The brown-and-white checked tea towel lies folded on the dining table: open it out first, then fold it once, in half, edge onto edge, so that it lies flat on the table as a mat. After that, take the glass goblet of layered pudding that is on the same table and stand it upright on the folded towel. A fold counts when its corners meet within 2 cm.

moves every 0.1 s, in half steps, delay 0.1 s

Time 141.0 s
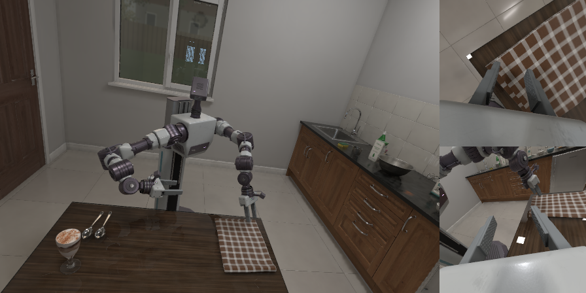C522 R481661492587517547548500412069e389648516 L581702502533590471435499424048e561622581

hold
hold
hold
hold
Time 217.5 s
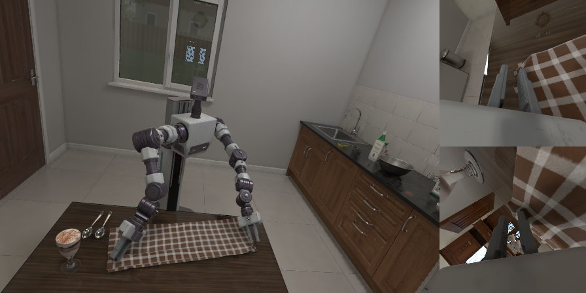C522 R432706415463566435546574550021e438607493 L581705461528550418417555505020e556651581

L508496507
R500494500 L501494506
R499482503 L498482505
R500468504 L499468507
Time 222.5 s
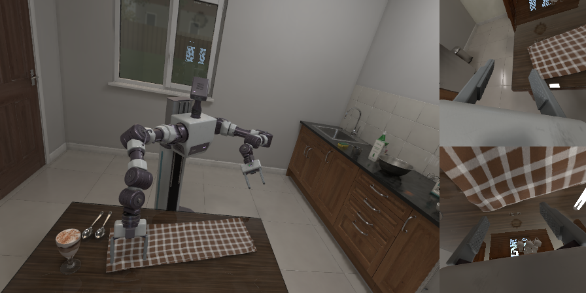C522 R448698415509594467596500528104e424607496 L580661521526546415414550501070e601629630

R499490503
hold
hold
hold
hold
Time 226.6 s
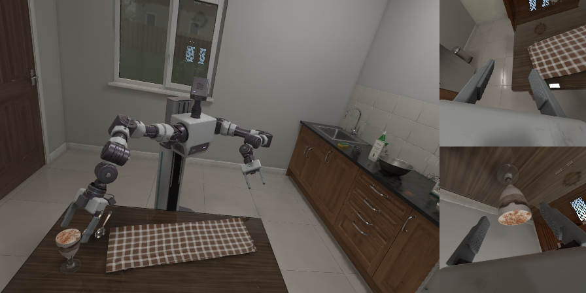C522 R399675412472584453587501450104e407603504 L580661521526546415414550501070e601629630

R484544477
R489532483
R492526488
R496516491
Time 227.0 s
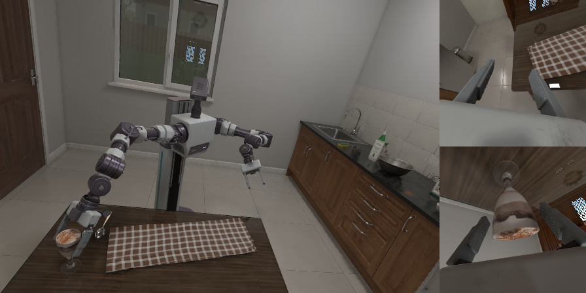C522 R395684406472584453587500450104e411609500 L580661521526546415414550501070e602629630

R496508496
R498502501
hold
hold
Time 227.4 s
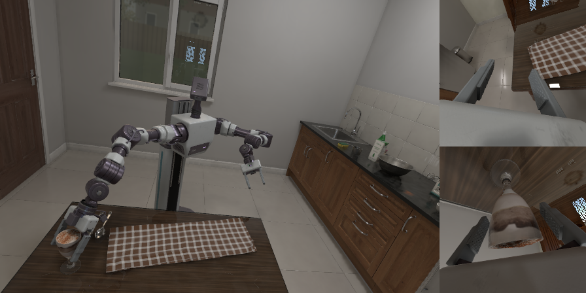C522 R395687404473583452587500450104e413611499 L580661521526546415414550501070e602629631

R498496505500500500460
R498496505500500500460
R500496504500500500460
R500496504500500500463
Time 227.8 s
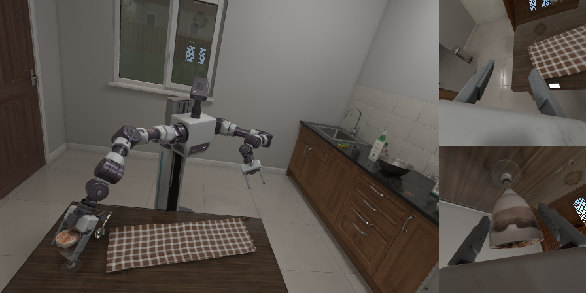C522 R395687404473584452587500450094e413611499 L580661521526546415414550501070e602629631

hold
hold
hold
hold
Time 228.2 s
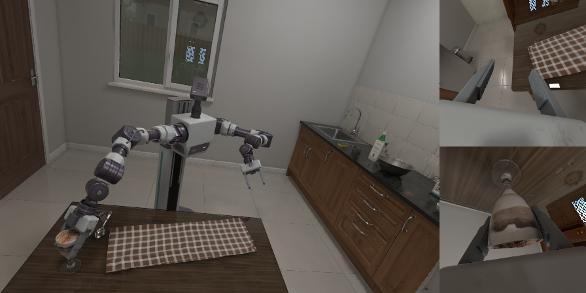C522 R395687404473584453587500450072e414611499 L580661521526546415414550501070e602629631

hold
hold
R500494504
R500486504
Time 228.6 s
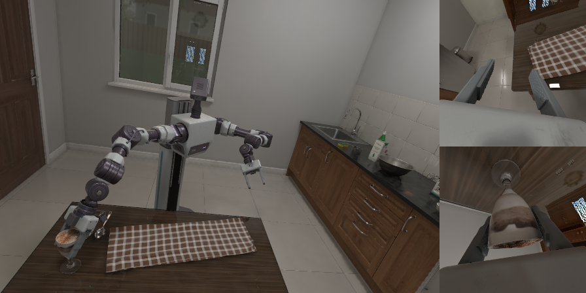C522 R395687404473584453587500450072e414611499 L580661521526546415414550501070e602629631

R500476504
R500464504
R501462506
R501470506
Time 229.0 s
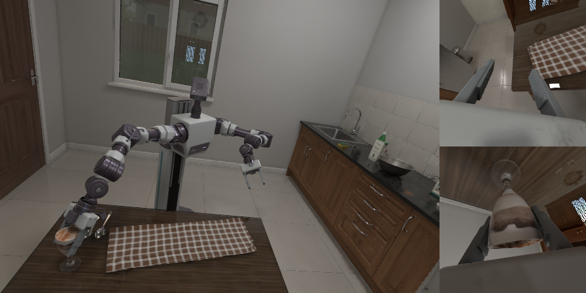C522 R395683404473584453587500450072e414609499 L580661521526546415414550501070e602629631

hold
hold
hold
hold
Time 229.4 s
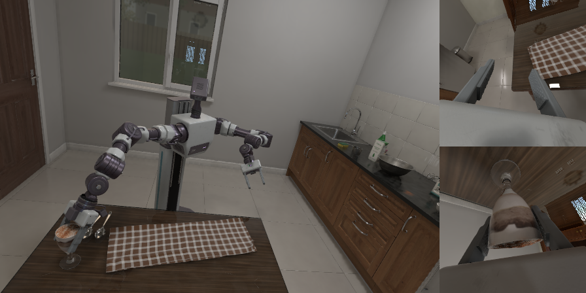C522 R395681404473584453587500450072e414608499 L580661521526546415414550501070e602629631

R504488507
R509482509498498501500
R519476511498494501500
R528476515500490500500
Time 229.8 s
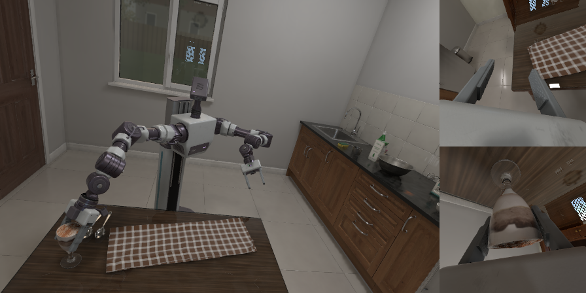C522 R396680405473583452587500451072e413607500 L580661521526546415414550501070e602629631

R541474520500484500500
R553476525500480500500
R565478528499474498500
R573482530499470498500e470494517
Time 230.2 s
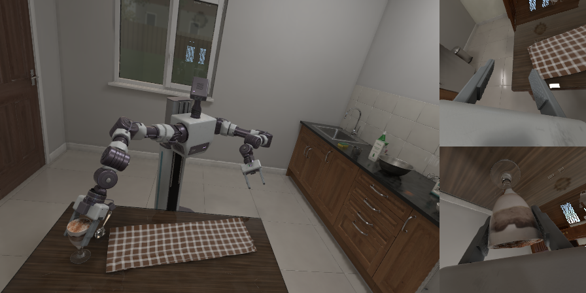C522 R405676408478583449592500461072e409604503 L580661521526546415414550501070e602629631

R579486532500466500500e475500513
R584488534500464500500
R586490533502462499500
R587492535502462499500
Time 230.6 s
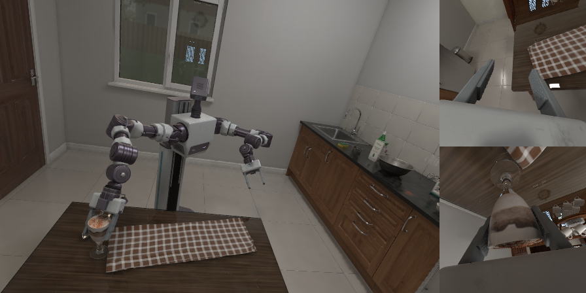C522 R421674413491583445599500484072e403603506 L580661521526546415414550501070e602629631

R585492536500462500500
R586492538499462498500
R584492538499462498500
R581494542500462500500
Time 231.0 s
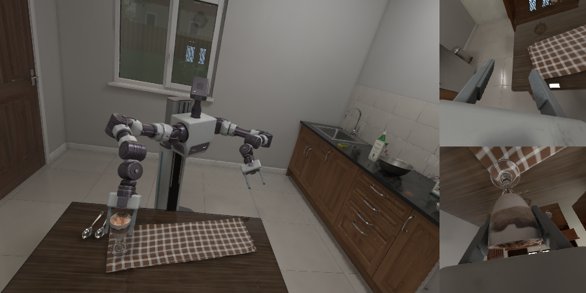C522 R439673418506583445599500510072e401602508 L580661521526546415414550501070e602629631

R583494546500464500500
R585494549501464497500
R582496553502464499500
R580500556500464500500
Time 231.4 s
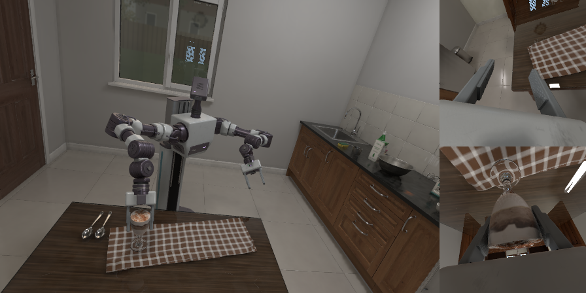C522 R456673427519583448594500535072e401601508 L580661521526546415414550501070e602629631

R581500558500464500500
R581500560499464498500
R581500560499464498500
R581500563500466500500
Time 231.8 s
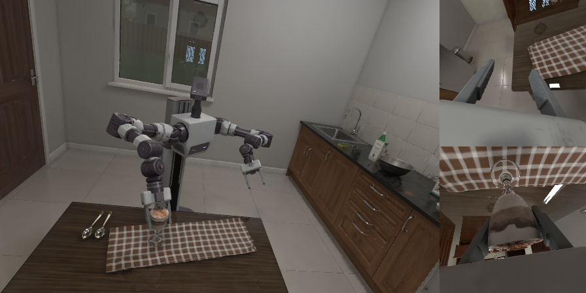C522 R473674437532583454582500557072e403601508 L580661521526546415414550501070e601629630

R581500563500466500500
R581500563502464499500
R573504557502466499500
R567506554500470500500
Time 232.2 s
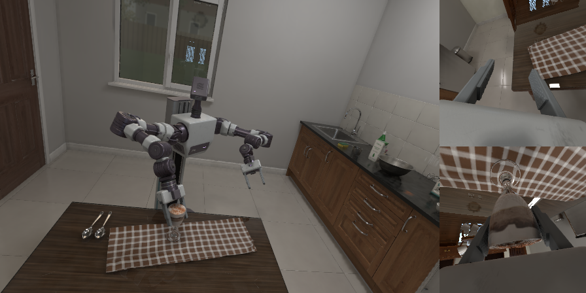C522 R489675448541584464566500575072e408598506 L580661521526546415414550501070e602629630

R556512546499474498500
R546514538499480498500
R531518527499486498500
R521520519500490500500
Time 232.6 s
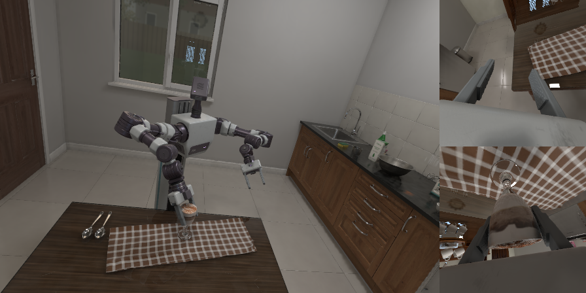C522 R501679456547583471553500585072e414596503 L580661521526546415414550501070e601629630

R510520511
R504518507500498500500
R500512504
R497506504
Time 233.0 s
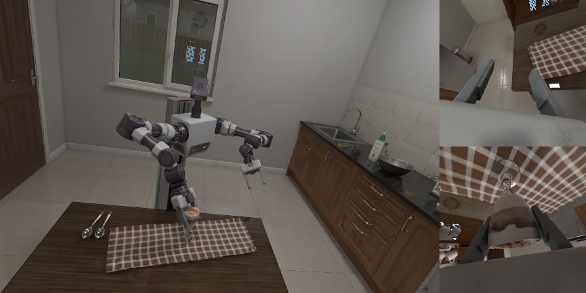C522 R503683458548583473550500587072e416597502 L580661521526546415414550501070e601629630

R497500504
R499498503
hold
hold
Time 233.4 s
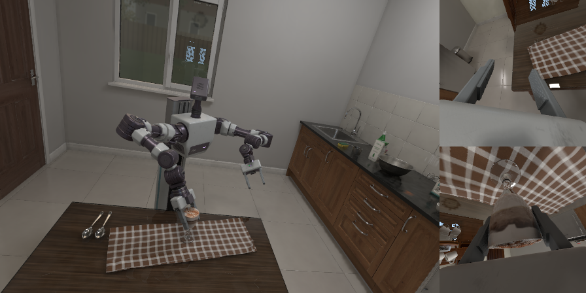C522 R503684458548583473550500587072e416598501 L580661521526546415414550501070e601629630

hold
hold
hold
R496496502
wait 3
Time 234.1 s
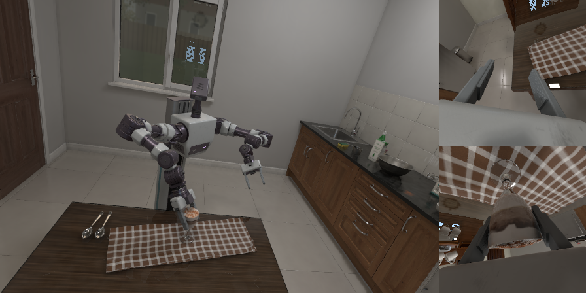C522 R503684457548583473550500587072e416598501 L580661521526546415414550501070e601629630

hold
R499498503
R499502503
R499504503
R499504503
R499502503
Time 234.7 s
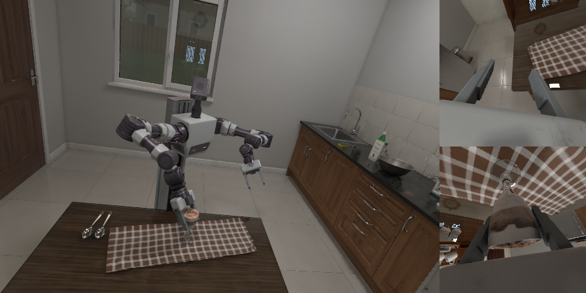C522 R503686457548583473550500587072e417599501 L580661521526546415414550501070e601629630

R499502503
R500504504
R498504505
R499496503
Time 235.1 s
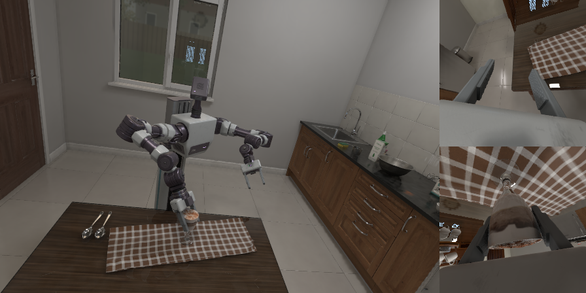C522 R503687457548583472550500587072e417599501 L580661521526546415414550501070e601629630

R499496503
R499496503
hold
hold
hold
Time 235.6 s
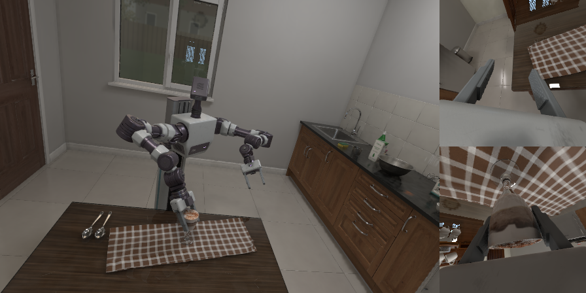C522 R503687457548583473550500587072e417599501 L580661521526546415414550501070e601629630

R499498503500500500532
hold
hold
hold
hold
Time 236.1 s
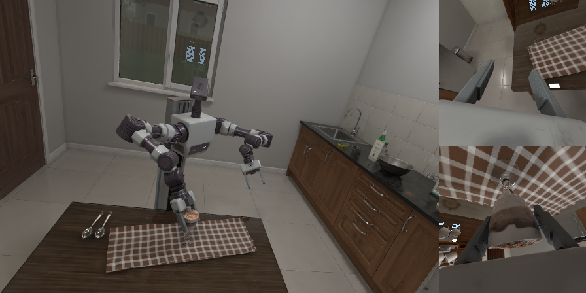C522 R503687457548583473550500587084e417599501 L580661521526546415414550501070e601629630

hold
R497496504
R496492504
R492486506
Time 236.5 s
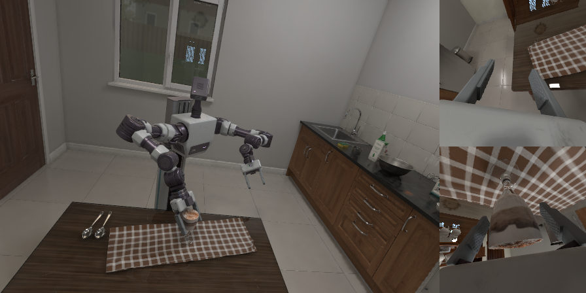C522 R503687457548583473550500587104e417599501 L580661521526546415414550501070e601629630

R484472513
R477460516
R466446521
R456436524
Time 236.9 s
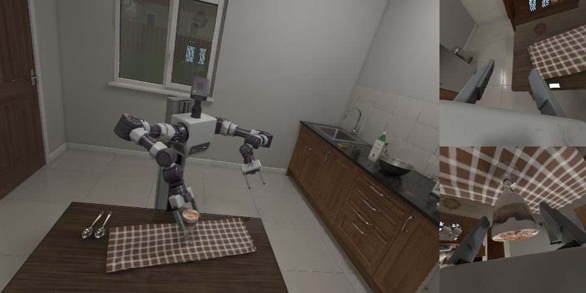C522 R500682459548583473550500587104e412599503 L580661521526546415414550501070e601629630

R450426530
R443424533
R437420536501500502500
R434418538
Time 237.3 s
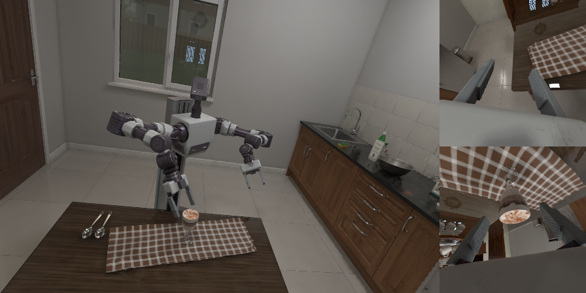C522 R491669464548583472550500587104e401599510 L580661521526546415414550501070e601629630

R439424535
R446434531
R458450523
R470466517
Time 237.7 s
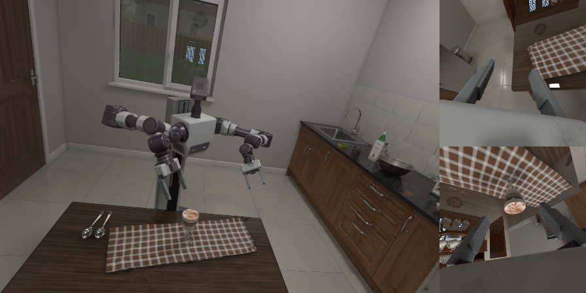C522 R479654471548583473550500587104e391595520 L580661521526546415414550501070e601629630

R485482510
hold
hold
R499498503
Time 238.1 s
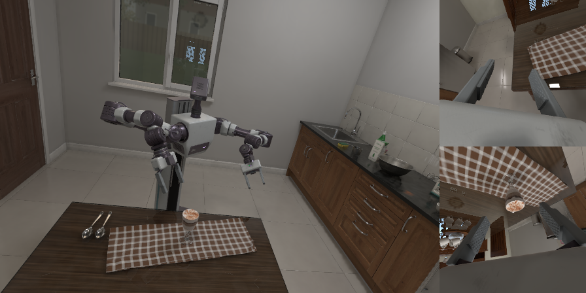C522 R476650473548584473550500587104e388593524 L580661521526546415414550501070e601629630

hold
hold
hold
hold
